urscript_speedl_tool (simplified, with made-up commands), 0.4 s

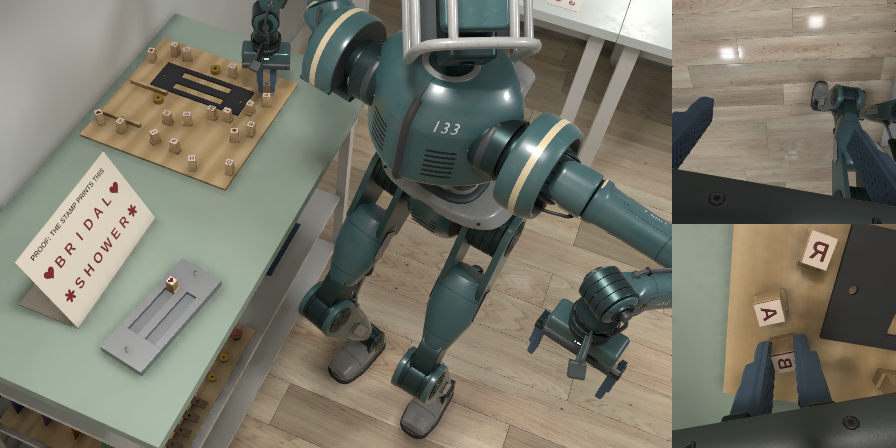R -97 1419 1510, 0 100 -1, -100 0 0, 17. L 417 1155 625, 0 100 0, -78 0 63, 110. Base. Camera 1456, 4 79 61, 100 -5 0

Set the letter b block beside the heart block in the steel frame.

right: speedl(in_tool([0.002, 0.000, -0.008, 0.00, 0.00, 0.00]), a=5)
right: rq_move(255)
left: speedl(in_tool([0.000, 0.000, 0.000, 0.00, 0.00, 0.00]), a=5)
left: rq_move(0)
set_base([0.000, 0.000, 0.000])
